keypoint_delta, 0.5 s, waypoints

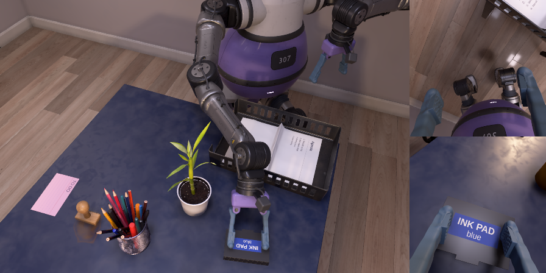R 105 767 348, -3 71 -70, -100 0 5, 67. L 394 649 852, 0 100 0, -92 0 -39, 100. Camera 807, 0 74 67, 100 0 0

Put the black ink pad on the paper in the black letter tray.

R535485537443546545473546616 L500500499500500501500500501
